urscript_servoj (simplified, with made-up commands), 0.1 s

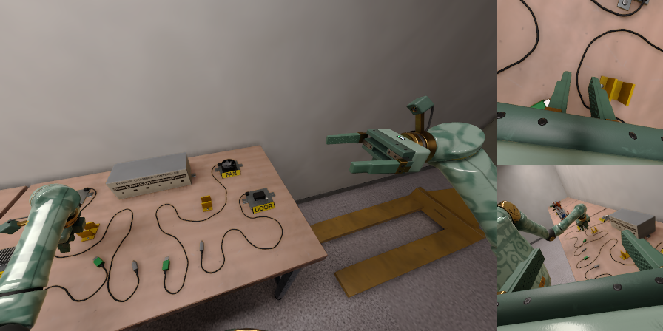R joints 34 51 -13 107 -70 86 -73, 410 -186 404, -2 100 -8, 99 1 -15, 110. L joints 9 34 18 93 60 -141 -35, 330 589 76, -16 39 -91, 92 39 1, 26. Torso joints 431. Base. Camera 122 3 615, 75 3 -67, 3 -100 0
right: servoj([0.5972, 0.8868, -0.2321, 1.8696, -1.2156, 1.4928, -1.2776])
right: rq_move(0)
left: servoj([0.1551, 0.5926, 0.3169, 1.6189, 1.0386, -2.4550, -0.6147])
left: rq_move(195)
set_torso([0.431])
set_base([0.000, 0.000, 0.0000])

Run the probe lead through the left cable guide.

left: servoj([0.1637, 0.5886, 0.3231, 1.5936, 1.0298, -2.4509, -0.5944])
